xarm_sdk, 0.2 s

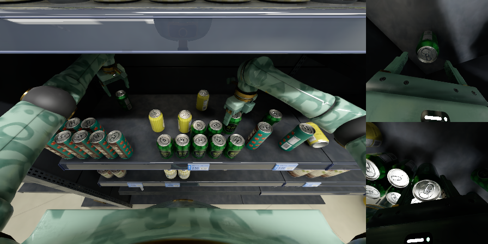R 436 -211 133, 1 0 -100, 54 -84 0, 65. L 636 343 139, 15 14 -98, -71 71 0, 92. Base. Head 0 50. Camera 89 0 525, 64 0 -77, 0 -100 0
right.set_servo_cartesian([435.7, -211.5, 133.4, 180.0, -0.3, 32.5])
right.set_gripper_position(504)
left.set_servo_cartesian([636.5, 343.4, 139.1, -179.9, 11.9, -135.0])
left.set_gripper_position(713)
base.move(0.0, 0.0, 0.0)
head.move(0.0, 50.0)

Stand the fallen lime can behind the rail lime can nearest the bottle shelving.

right.set_servo_cartesian([422.5, -213.5, 128.9, 180.3, 0.1, 41.5])
right.set_gripper_position(424)
left.set_servo_cartesian([636.2, 343.5, 139.3, -179.9, 11.9, -135.0])
base.move(0.0, -0.2, 0.0)
head.move(-0.1, 50.0)
